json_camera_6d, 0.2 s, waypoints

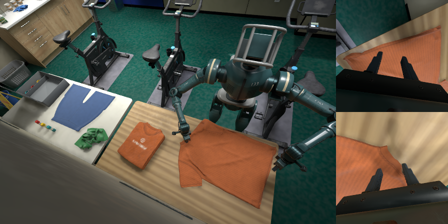R 145 219 1296, 13 51 85, -30 -80 53, 51. L 703 355 1009, 8 65 76, -87 41 -26, 49. Base. Camera 2079, -13 -52 -85
{"right": {"position": [0.145, 0.219, 1.296], "rotation": [-0.946, 0.320, -0.049, -0.297, -0.796, 0.527], "gripper": 0.051}, "left": {"position": [0.703, 0.355, 1.009], "rotation": [0.484, 0.641, -0.596, -0.872, 0.413, -0.263], "gripper": 0.049}, "base": [0.000, 0.000, 0.000]}

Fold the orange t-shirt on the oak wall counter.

{"right": {"position": [0.145, 0.219, 1.296], "rotation": [-0.914, 0.394, -0.099, -0.385, -0.763, 0.520], "gripper": 0.051}, "left": {"position": [0.716, 0.329, 1.024], "rotation": [0.601, 0.587, -0.542, -0.793, 0.520, -0.316], "gripper": 0.052}, "base": [0.000, 0.000, 0.000]}
